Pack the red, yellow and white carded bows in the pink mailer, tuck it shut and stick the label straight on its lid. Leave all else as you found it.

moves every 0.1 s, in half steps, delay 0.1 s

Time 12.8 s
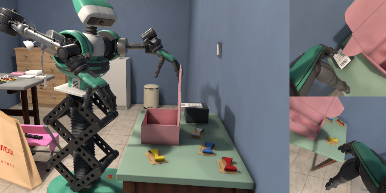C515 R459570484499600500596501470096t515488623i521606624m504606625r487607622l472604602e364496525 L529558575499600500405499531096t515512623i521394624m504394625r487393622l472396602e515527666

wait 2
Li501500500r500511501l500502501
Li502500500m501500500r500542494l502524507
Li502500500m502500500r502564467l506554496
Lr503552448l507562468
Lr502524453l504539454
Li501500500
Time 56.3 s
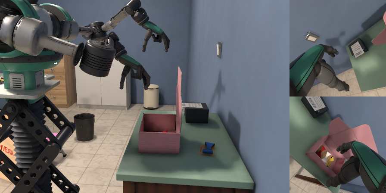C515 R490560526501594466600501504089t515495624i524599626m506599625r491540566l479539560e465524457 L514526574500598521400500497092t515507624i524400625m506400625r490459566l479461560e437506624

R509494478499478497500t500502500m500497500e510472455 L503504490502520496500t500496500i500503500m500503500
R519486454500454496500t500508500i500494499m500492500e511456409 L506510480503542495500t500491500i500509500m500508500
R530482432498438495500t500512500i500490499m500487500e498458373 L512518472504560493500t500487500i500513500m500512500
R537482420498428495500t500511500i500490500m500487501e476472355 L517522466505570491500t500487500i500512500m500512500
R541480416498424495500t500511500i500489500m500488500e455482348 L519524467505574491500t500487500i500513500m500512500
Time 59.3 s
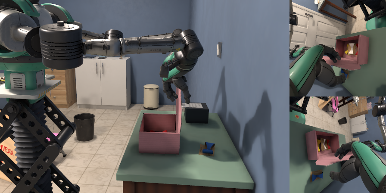C515 R530558463536590526437503577044t515517625i524577625m506576625r490540566l478539560e453512408 L535559544532589469575496567044t515483624i524424625m506424625r490460566l479461560e461517592

R502538514t500503500i500497500m500497500 L501538489t500497500i500503500m500502500
R501538512t500506500i500495500m500495500 L501536489t500495500i500505500m500505500
R500532509i500495500m500495500 L498532490
R499520506t500505500i500495500m500495500 L499520493t500496500i500505500m500505500
Rt500505500i500495500m500495500 L499506497t500496500i500505500m500505500
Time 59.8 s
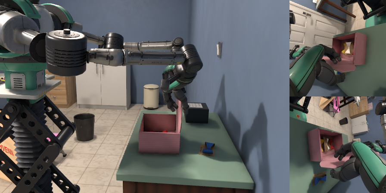C515 R530567466535590526436502577032t515523625i524570625m506570625r490540566l478539560e454516411 L536568541532589469574496567033t515478624i524430625m506430625r490460566l479461560e461520589

Rt500505500i500495500m500495500 Li500505500
Rt500505500i500495500m500495500 Lt500496500i500505500m500505500
Rt500505500i500495500m500495500 Lt500496500i500505500m500505500
Rt500505500i500495500m500495500 Lt500496500i500505500
Rt500505500i500495500m500495500 Lt500496500i500505500m500505500
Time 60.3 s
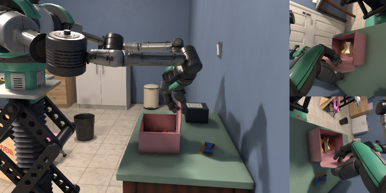C515 R530567466535590526436503577019t515529625i524563625m506563625r490540566l478539560e454516411 L535568541532589469574496567021t515473624i524437625m506436625r490460566l479461560e461520589

Rt500500499i500495500m500499500 Lt500496500i500505500m500505500
Ri500495500 Lt500496500i500505500m500505500
Ri500495500m500500499 Lt500501500i500505500m500502500
Ri500494500 Lt500501500i500505500m500500499
Ri500494500 Li500506500
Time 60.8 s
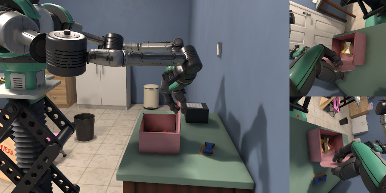C515 R530567466535590526436503577015t515529624i524556626m506563625r490540566l478539560e454516411 L535568541532589469575496567014t515472624i524444626m507440625r490460566l479461560e461520589

Ri500497500 Li500506500m500499500
R500498500500502500500t500505499i499498498m500497499r500501499 L498500499500496500500t501494499i499501499m500503500
R495498502503512504500t500501500i500498499m500498500r500501500 L494498499498488504500t501489498i499502498m499506499r500500498l500500498
R489498503507524508500t500501501i500498500m500500501 L489498499493474510500t501486497i499503498m499508498r500500497l501500497
R483498507514542512500t500502500i500499500m500499499e465504459 L482500495487456516500t501489497m499508497e465524554
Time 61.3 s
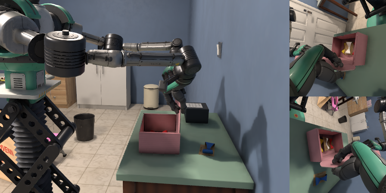C515 R529567466535590525443499582012t515529624i524551625m506562626r490540566l478539560e452516409 L534568541532590470568500573008t515467624i523450624m506440626r490460564l479461558e459522592

R477498510520558517500t501508498i499497499m500497498r500500498l500500498e449504446 L475498492481440519500m500509496r500500497l501499497e450530571
R471498517525568522500t502511497m500496498r500500497l501500497e441506445 L471498487479428523500i499502500m500510496r500500497
R473496522527574523500t503511497i499497499m500495498e441500449 L473496484476424524500t502491498l500500498
R476496524526572520500r500500497l501501497e447492455 L474496480475426526500r500500497l500500498
R481496524525568517500m499493498r500500497 L477496479475432523500
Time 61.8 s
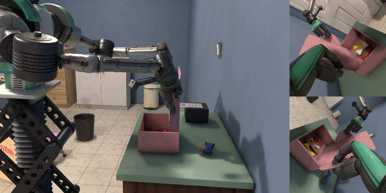C515 R522567471533592522508474596007t514533623i523547624m507563625r490540562l479540556e438516395 L527567537531591474504527596004t514466624i522452624m507442626r490460560l479460554e444529610

R484500523525562513500i500499500l500500498 L480500478476438517500t502490497i500501499m499509496r500499497l500499498
R485498524525556508500m499492497r500500497l500500498 L482500479478444511500
R486500522521546507500i500498500l500500498e487470486 L482502479480454508500
R489500517518534505500r500501497l500501498e495474493 L486500484482464504500t503491498m498510496r499499498l500499498
R490502515514526503500t503508498i499498499m499492497l500501498e493500496 L491502486485472503500
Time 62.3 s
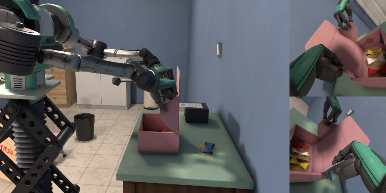C515 R519567477537590524547460578006t514533623i523546624m507563626r490541558l478541553e432510390 L523567532535589471463541583003t514465624i522452624m507441626r490458557l478459552e434529618

R490504515514524503500e482530495 L493504487487476504500
R490506515515524501500m499492497r500501498l500501498e475558501 L490506488487476503500
R488508514514526494500e462574503 L486508488484474496500
R485512512515526488500 L480512490482476491500
R478516509514520478500t504508498i500497499r500502499 L476518494483482480500
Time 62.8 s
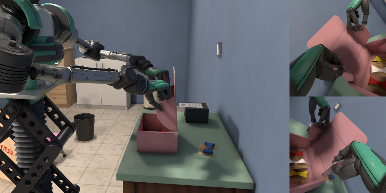C515 R516568481547584528560447560005t514534623i522547624m506562625r490542556l478542551e425525391 L519569528544584467449553567003t514465624i522452624m506442626r490458556l478459551e428533620

R472524506508512471500 L472524497487488473500t504491498i500503500m500510495r500499500
R469530504503506463500 L469532500492492467500
R467536503499504459500 L467538503496496460500
R468542501496502455500 L468546506498498456500i499504498
R469550500496502451500 L469554507498500452500
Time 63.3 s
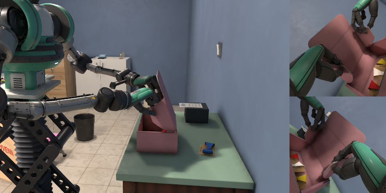C515 R508575483574562527538428558005t515534623i523547624m506561625r490543555l478542550e400551402 L511576528571561464469572562002t514464624i523452625m507443626r490458556l478459551e409550615

R469558495493500449500 L472562506501500451500
R472562492490500450500 L476564508503500450500
R479558493488500453500 L485558508507500452500t505492497
R487546495488500462500 L492548507510500460500
R494530495488500476500 L496532507511500474500
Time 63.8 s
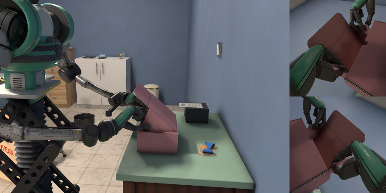C515 R503587481592530524507425566005t514534623i523546624m506563626r490543555l478542550e379568434 L506587530589529465501575566002t514465624i523453624m507442626r490457556l478459551e399560605

R502502492488498498500e501498489 L503504506513502496500
R507480490487498516500t505507498m500491496 L508482506515502515500
R511470492490498524500 L512472508513502523500
R510472494495498522500t503504499i499497499m500494498 L512472506510502521500t504494499i499501499m499506497
R507480495497498514500t500501500i500499500m499499500 L509480505504500513500t501499500i500501500m500502499
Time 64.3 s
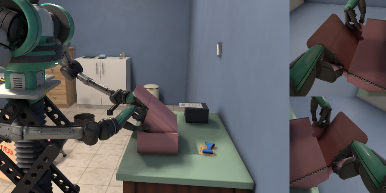C515 R504583480588542523514432572005t516535623i524547624m507562625r490543555l478542550e382564422 L508584530585541466496568574003t514465624i523453624m507441626r490457556l478459551e403554611

R506486497t499499500i500500499m499501501 L507486504t500501500i500499500m500500499
R505488498t499498500i500502500m500502500 L506488505t500502500i500499500m500500499
R503488499t499497500m500502500 L504488505t500503500i500498500m499499500
R498490499t500497500i500502500m500502499 L500492504t500503500i500498500m499499500
R494492499t500493500i501509500m500506499r500499502l500499501 L494492503t501507500i501489500m499494499r500501502l500501501
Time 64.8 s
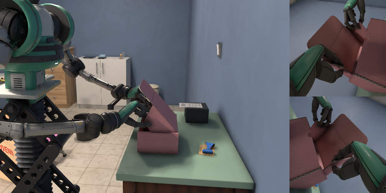C515 R505581479587544523515433573012t514532623i524551625m506567626r490543555l478542550e385562417 L508581531584544467494567574010t514468624i523450624m507437627r490458556l478459551e403553613

R484490501t500492501i500522501m500508499r500496504l501498505 L485490503t501510500i501483501m499490498r500503503l501502505
R474484502t500494501i500517500m500508499r500499505l500499504 L476484503t501508501i500484501m499491498r500502506l501502505
R468480501i499511500m500502500r500499503l501498504 L469482504t501503501i500489501m499496500r500501504l501502504
R470480502m500497500r500500506l501499504 L470482502m500501500r500500503l500500504
R483488502i499500500m500495500l501499504 L482488500r500500502
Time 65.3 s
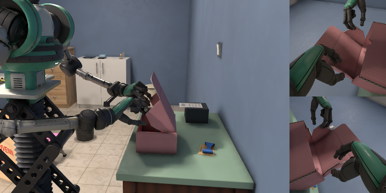C515 R498577480587544523515433573031t514525624i524570625m506572625r490541563l479539557e379560415 L502577532584544467494567574030t515476625i524431625m506430625r490460562l479461557e398551615

Rr500499505l500500503 Lr500500502l500500503
Rr500500502 Lr500500502
R500500500l500500501 Lr500500502
R497494496t501495500i500504500m500504500 L497496496501498503500t500499500i500501500m500501501r500500502
R495476488498496499500t501490500i500510500m500510500 L486484484503496513500
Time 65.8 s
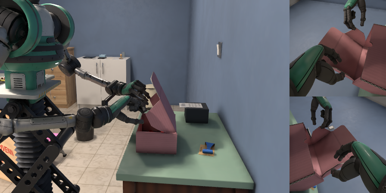C515 R498576479587544523515433573031t515524624i523570625m506570625r490540566l478539559e378559414 L502577531583544467493567574030t515476625i524431625m506431625r490460565l478461559e397551615

R492454485496488500500t500485500i500515500m500515500 L478472468508492524500m500501500
R493428492491478500500t500483500i500517500m500517500 L485458451511484535500
R498406504487468500500t500482500i500518500m500518500 L492446437512478542500
R508390515485460503500t500485500i500513500m500514500 L496440433511474544500
R519388516483458507500i500509500m500509500e615374418 L496440435510468541500
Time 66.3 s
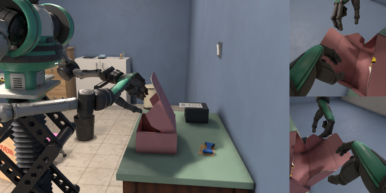C515 R497556480580547538498440580080t515500625i524595625m506595625r490540566l479539559e394539391 L498567519569570484463554576028t515475625i524432625m506432625r490460566l478461560e399560605

R532404508484462510500e597404456 L493440440507462535500
R541426499485468512500e582446489 L487438446501458528500
R554446492485474517500e581480508 L485434454494456520500e549524375
R564462490484476521500e588502525 L485432463487454511500e559506411
R574482496484480526500e597514539 L496434478477454501500e557494446
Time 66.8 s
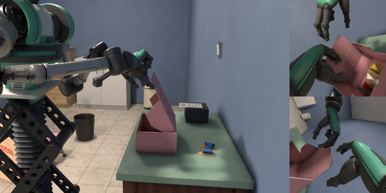C515 R509539480557565550481452586088t515495624i524599625m506598625r490540566l479539559e418525388 L494548505553585505425544549028t515475625i524432625m506432625r490460566l478461560e412570571

R580502506484484526500 L510440489470458493500e550488474
R581528517482488527500 L525450499464464486500e544486498
R577548524481492528500 L537462503464470483500e538486513
R573572533483500534500 L542480506467478485500e528488524
R566592539483508536500 L539494507475486487500e518490525
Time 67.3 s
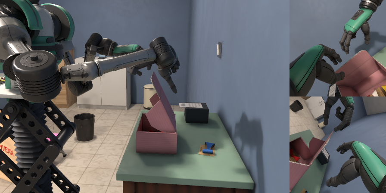C515 R528550484535584542485460591088t515495624i524599625m506598625r490540566l479539559e444528405 L502538505561579497422561513028t515475625i524432625m506432625r490460566l478461560e423567570

R555608542485514537500 L523500503486494493500e510496516
R542612540486518536500 L508500502495498497500e503498506
R531608536491518531500
R520596531493516526500 L498500499
R509584525493514521500
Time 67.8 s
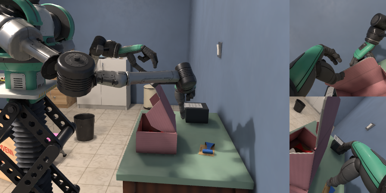C515 R537580495509595529510470595088t515495624i524599625m506598625r490540566l479539559e456531426 L505539505564577494424564507028t515475625i524432625m506432625r490460566l478461560e424566572

R504570518494512515500
R501556512497508510500
R498542508499506506500
R497522505
hold
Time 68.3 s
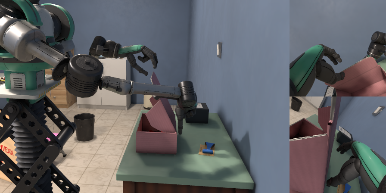C515 R537591497504596527518473595088t515495624i524599625m506598625r490540566l479539559e458534434 L505539505564577494424564507028t515475625i524432625m506432625r490460566l478461560e424566572

hold
hold
hold
R496508500 L506516501
R494518499498498499500 L511534501t500496500i500503500m500502500
R492522498 L515542501t500494500i500505500m500505500
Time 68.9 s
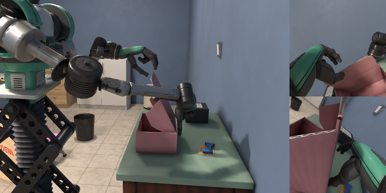C515 R537593497504596526517473595088t515495624i524599625m506598625r490540566l479539559e457534434 L506542505564577494424564507027t515474625i524433625m506432625r490460566l478461560e423567574

R493520501500500500500 L516538499t500494500i500505500
R495512502 L512524499t500494500i500505500m500505500
Lt500495500i500505500m500505500
Lt500495500i500505500m500505500
Lt500494500i500506500m500505500
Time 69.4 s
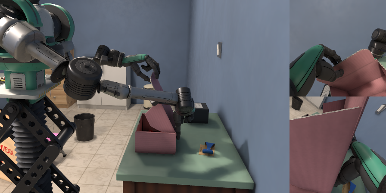C515 R536596497504596526517473595088t515495624i524599625m506598625r490540566l479539559e457535434 L508547505564577494424564507010t515465625i524441626m506440625r490460566l478461560e421567575

Rt501500500 Lt500494500i500506500m500505500
Lt500494500i500506500m500505500
Lt500495500i500506500m500505500
L497500501499500497500t500498499i500501499m500505500
L490506502498500490500t500491497i499504498m500502498
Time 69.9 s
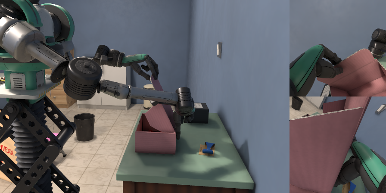C515 R536596497504596527517473595088t515495624i524599625m506598625r490540566l479539559e457535434 L508547505564576494424565507000t515461626i525446627m507446626r490460566l478461560e421567575

L481512502498498481500t501484494i498507497m499504497r500500498l501499498
L473520504498498470500t502479492i497510496m499507495r500500497
L466528505497498458500t502482493l501499497e447504545
L464538504496500451500m499509495r500500497
L465544502497500449500r500500497l500500498
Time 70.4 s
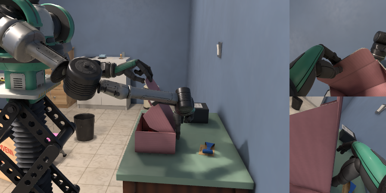C515 R535595497504596527517473595088t515495624i524599625m506598625r490540566l479539559e457536434 L502552506584554493446584504000t515458624i524446626m506445625r490460563l479460557e410568584

L468552501496500446500l500500498
L471558499495500444500i497511496r500500497l500500498
Rt501500500 L479560498496502451500
L488558498497502458500i498512495m500510495r500499497l500499498
Rt504501501i501500500 L498558499498500465500
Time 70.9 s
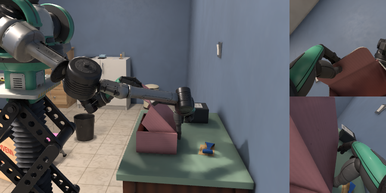C515 R536595497504596526517473595088t511495624i522598625m506598625r490540566l479539559e457535435 L494564507599508492492600500000t515456624i524444626m506443625r490460558l478460553e408568587

Rt505501501i502500500 L506556497500500470500t502490496i498510496m500509496
Rt507501501 L512550495499502479500t500497499i498503499m500503499r500500501l500501500
Ri503500500 L513542496500502487500t499500500i499499501m499499501r500501501l500501501
Rt508502501 L513536497499500497500t500500499i499498501m499497501
Rt507503501 L514530498501498507500t500500499i499498500m499497501
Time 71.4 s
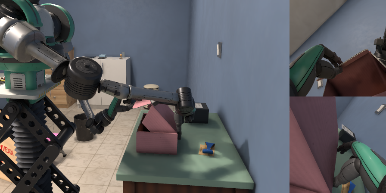C515 R536595497504596526517473595089t513494624i524598625m506598625r490540566l479539559e457535434 L495574506599494491506600499002t514459624i524442627m505442626r490460559l478460554e413569580

R496500503497500501500t507503501 L512526499501500516500t500501500i499498500m500497500
R495498504493500501500t507503500 L512522499501500523500t500506500i500496499m500495500r500500501l501500501
R495496504490502502500 L512520499504500531500t501512500i500492498m501491499r500500503l501501502
R497494505487502500500t506502500i501499500 L511518501505500539500t501515499i500489498m501489499r500500503l501501503
R498490504482500500500 L511514501505500547500t501512499i500492497m502490499l501501503
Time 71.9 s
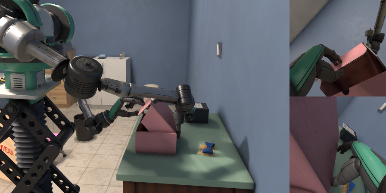C515 R536595497504598519517481597086t517497624i525598626m506598625r490540566l479539559e458534434 L497581506598520491480598502031t515474624i523428626m506428625r490460562l479461556e410569582

R498488504478500502500 L511508501504498554500t500504500m502493499r500500502l500500502
R498490504478500504500t502500500i500500499 L511504501504498554500t500499500i501501497m501499499r500500502l500500502
R498490504478500502500t501499500 L511502501506500550500i501505499m500504501r500500502e477502506
R498492504483500502500i500501500 L509498500505502539500t500498500i500505500m499506501r500500502l500500502
R498494504490500502500t500498500 L505498498502502526500i500505501m499506501r500500502
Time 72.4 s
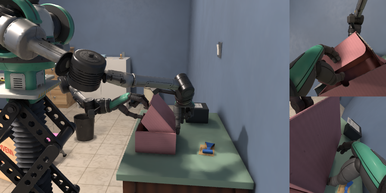C515 R536593497503600503517497598086t518497624i524597625m506598625r490540566l479539559e461529435 L499583506582556493444583505032t515475624i524429623m507428625r490460564l479461559e403569585

L503498499502500514500i500504501m499504501
Rt499498500i500501500
Li500501501m500502500
Rt499499500 Li500500501m500501500
R497498501t499497500i501504500m500502500 Lt500502500i500497501m500498500
R490486502499502497500 L501500503500502504500i500496501m500497500
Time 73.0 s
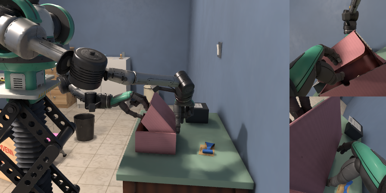C515 R536592497502600501517499598089t516494625i523598626m506599625r490540566l479539559e461528435 L499583506579561493439579506027t515475624i524433625m506433625r490460566l479461559e402569584

R480470503497504496500i501504500 L499498506499502506500
R470456505498504495500t500499500i501503499 L497494505500502509500i500496501
R463450506498504495500i501501500 L495496504502502510500i500496501
R459450506498504495500t500505501i500496501m500497500r500500499l500500499 L495498504503504513500
R459452506500504496500t501511502i500495501m500495500r500500497l501500497 L497502505501504512500
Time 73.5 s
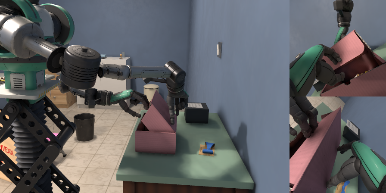C515 R528581498507600499521499598092t514493625i524601626m506600625r490540566l478539559e457525422 L497582507573568491433574508032t515477624i524429626m506430625r490460566l479461559e401569586

R463466506t501514502i500493501m500493500 L495508504501504507500
R469482504500502500500t501510501m500496500r500500497 L494516503500502504500
R470498505t502503500i500499499m500500501r500500497l501501498 L489528503501502503500
R470508505t502496499i501502499m500503500l500500498 L487538503i500499500
R473514504t502493499m500503500r500500497l500500498 L487538503i500499500
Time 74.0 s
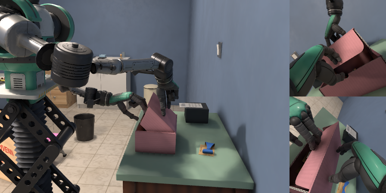C515 R519577499509600499523499597076t513504626i523595626m506595626r491540561l479540555e454523416 L495588508570571490430571510032t515477624i524429626m506430625r490460566l479461559e399568588

R478514504t502493500i501503500m500503500r499501498l500501499 L488530501
R481514502t503494500r499501500l500501500 L490520502
R484514501i501502500m500502500l500500501 L487512503i500501500m500498500
R484518501t503497500r500500502l500500502 L480502508
R486522502r500500502 L471494512
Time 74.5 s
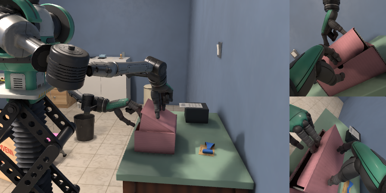C515 R515580500509600500523498597086t512497625i522599626m506599626r490541561l479540555e452524414 L491593509570571490430571510031t515477624i524430626m506431625r490460566l479461559e396568590

R486524502t503499500 L467490517m501497501
R487526503t502503500i501498500m500498500 L467494517
R491526500t502504501r500500498l501500499 L479496510m500501500
R494524499l500500498 Lm500501500
R496524500t502502500i500499500m500501500r500501498 L500498500
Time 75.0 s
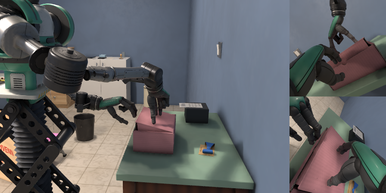C515 R512586500508600499522499597085t513498625i523598626m506597626r490541561l478540555e451527413 L484591512570571490430571510032t515477624i524430626m507429625r490460566l479461559e392566594

R497524501t502500500i501500500
R498518499t502499500i500501500r500500501l501500501
R500512500t502499500m500501500r500499502
R500508500t502498500i500501500l501499502
Ri500501500m500501500r500500502l500499502
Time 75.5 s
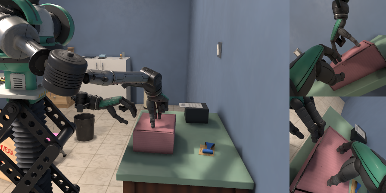C515 R511589501509600500522498597087t513496625i523599626m506598626r490541562l479540556e451528414 L484591512570571490430571510032t515477624i524430626m507430626r490460566l479461559e392566594

Rr500500502
R501506498l500500502
R501502498 L503498504
R501480494t502497499i500502500m500503500r500500501 L515492523500500504500e510490521
R502458488t502494498i500504499m500506500r500500502l500500501 L529482549499498511500e517480541
R507452474499502497500t501493498i500505499m500507500l500500501 L547472578501498516500
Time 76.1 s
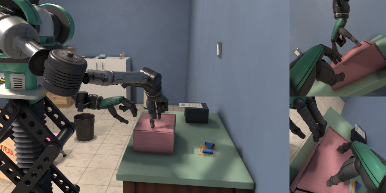C515 R511585499508600500522499597093t515494624i524602625m506601626r490541564l478539558e451526412 L487590517568573490428568509032t515477624i524430626m507430626r490460566l479461559e394564598

R509462457499504497500t500502500i500497500m500497500 L559468598501498521500
R512476430502508496500t500510501i500490501m500489500l501500501 L571466607502498519500
R516484405502510496500t500515501i500487501 L578472606501498516500e546442569
R515490397500508496500t500512500i500489500m500489500 L584480602501498512500e547442558
R512494407500508496500t500510500i500491500m500488500 L589488598501496507500e542450544
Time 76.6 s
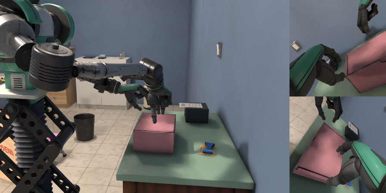C515 R515579480512599499529497596072t515504625i523591626m506592626r490541566l479539560e443522401 L506583544556582492418557509032t515477624i524430626m507430626r490460566l479461559e404551615

R511496427502506496500t500511500i500491500m500488500 L593494595
R507496447501504498500t500512500i500490500m500488500 L595502594502496501500
R504496471t500510500i500490500m500488500 L596508593
Rt500508500i500490500m500494500 L593514586502498496500
Rt500502500m500495500 L582522572
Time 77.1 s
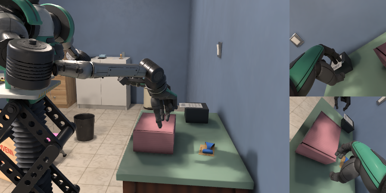C515 R517578468514599500532496595043t515518625i523577626m506575626r490541566l479539560e437520396 L529583566555583494417555507032t515477624i524430626m507430626r490460566l479461559e414544619

Rt500499500i500498500m500499500 L569530554500498496500
Rt500503499i500497499m500496499l500500499 L551536533
R500500500t500502500i500500499m500499500l500499500 L534538517
Rl500499500 L516526504
Rm500501500l500500501 L504510500
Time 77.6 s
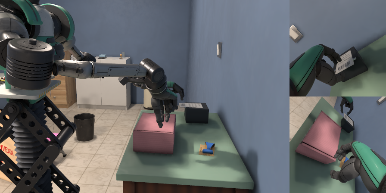C515 R517578468514599499532496595035t515521624i523572625m506571625r490541566l479539559e437520396 L544591578557582495418557506032t515477624i524430626m507430626r490460566l479461559e420548613

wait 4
L498500499
hold
L498500499
hold
hold
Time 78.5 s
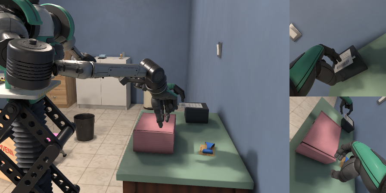C515 R517578468514599499532496595036t515521625i523573625m506572625r490541566l479539560e438520396 L544592577557582495419558506032t515477624i524430626m507430626r490460566l479461559e420548613

hold
L511506497
L522512493502500501500
L526510493
L525502495
L515498497
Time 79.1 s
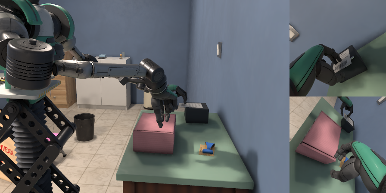C515 R517578468514599499532496595036t515521625i523573625m506572625r490541566l479539560e438520396 L548594577557582496418557507032t515477624i524430626m507430626r490460566l479461559e424549609

L504498500
hold
Lt500498500i500504500m500503500
Lt500495500i500506500m500506500
Li500506500
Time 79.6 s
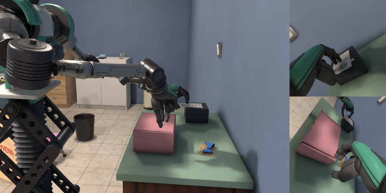C515 R517578468514599499532496595036t515521625i523573625m506572625r490541566l479539560e438520396 L549594576557582496418557507030t515476624i524432626m507431626r490460566l479461559e425549609

Lt500496500i500506500m500506500
Lt500496500i500506500m500506500
Lt500496500i500506500m500506500
Lt500496500i500506500m500506500
Lt500496500i500506500m500506500
